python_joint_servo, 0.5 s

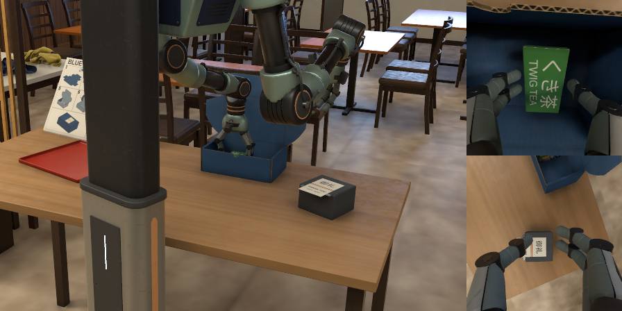R joints 7 7 114 30 -112 15, 447 -184 287, 9 35 -93, 100 -4 8, 33, tips 0 -26 146, 12 25 147, -12 25 147. L joints 23 -8 48 -8 -72 -68, 514 157 42, 0 1 -100, -28 96 1, 67, tips 0 43 145, 12 -41 146, -12 -41 147. Torso joints 935. Base. Camera -994 -1011 715, 74 58 -33, 62 -78 3
right.servo_j([0.116, 0.123, 1.990, 0.521, -1.960, 0.259])
right.gripper.move(0.033)
right.move_thumb(0.000, -0.026, 0.146)
right.move_index(0.012, 0.025, 0.147)
right.move_middle(-0.012, 0.025, 0.147)
left.servo_j([0.407, -0.148, 0.838, -0.148, -1.249, -1.182])
left.gripper.move(0.067)
left.move_thumb(0.000, 0.043, 0.145)
left.move_index(0.012, -0.041, 0.146)
left.move_middle(-0.012, -0.041, 0.147)
torso.move(0.935)
base.move(0.000, 0.000, 0.000)

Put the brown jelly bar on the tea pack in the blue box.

right.servo_j([0.117, 0.122, 1.991, 0.519, -1.961, 0.258])
right.gripper.move(0.034)
left.servo_j([0.278, -0.087, 1.239, 0.024, -1.511, -1.265])
left.move_index(0.012, -0.042, 0.146)
left.move_middle(-0.012, -0.042, 0.147)
